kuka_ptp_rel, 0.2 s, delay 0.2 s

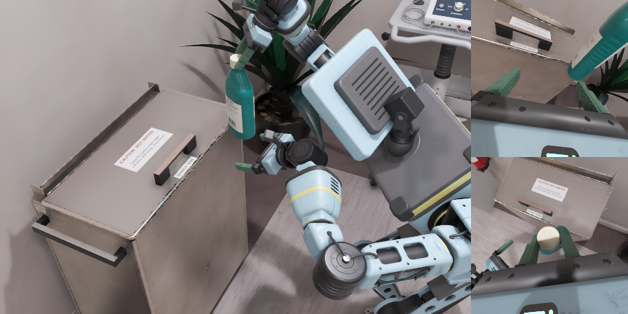R joints 166 50 -66 92 90 -115 43, 527 -329 1124, 57 -3 -82, -4 -100 1, 40. L joints 136 11 -78 110 -132 57 -109, 526 -165 931, 55 -73 -41, -73 -66 19, 110. Torso joints 182. Camera 731 914 1858, -11 -75 -65, -98 18 -5

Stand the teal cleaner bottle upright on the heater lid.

R: PTP_REL {A1 -1.93, A2 -1.84, A3 -1.02, A4 -8.28, A5 -3.39, A6 3.83, A7 -7.48}
R: GRIP(0.6)
L: PTP_REL {A1 -3.77, A2 0.22, A3 -0.07, A4 -1.10, A5 -8.54, A6 -6.96, A7 -1.57}
